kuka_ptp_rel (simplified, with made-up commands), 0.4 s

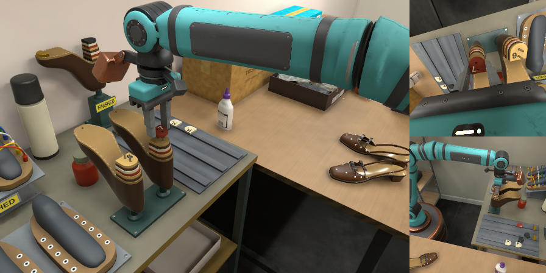R joints 12 15 80 0 85 5, 794 -153 216, 0 0 -100, 29 96 0, 35. Base. Camera 489 389 622, 27 -77 -57, -93 -35 3

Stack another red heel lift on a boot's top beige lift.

PTP_REL {A1 0.04, A2 0.06, A3 1.17, A4 0.00, A5 -1.24, A6 -0.05}
GRIP(26.4)
